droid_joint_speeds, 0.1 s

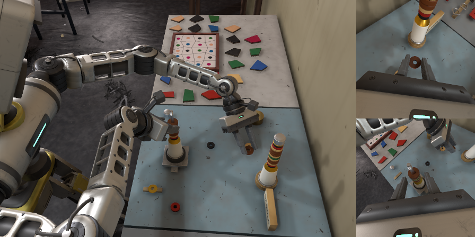R joints 103 14 -93 111 -112 53 52, 405 138 191, 38 60 -70, 84 -54 0, 45. L joints 77 36 -81 58 -68 51 -48, 650 170 63, 38 -59 -71, -84 -54 -1, 29. Torso joints 337. Base. Camera 535 -427 848, -12 66 -74, 99 11 -5

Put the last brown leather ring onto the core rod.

[-0.23, 0.43, -0.17, 0.23, -0.23, -0.18, -0.15, 0.59, 0.17, 0.73, -0.01, 1.13, -0.10, 0.05, 0.55, 1.00, 0.000, 0.000, 0.000, 0.00]
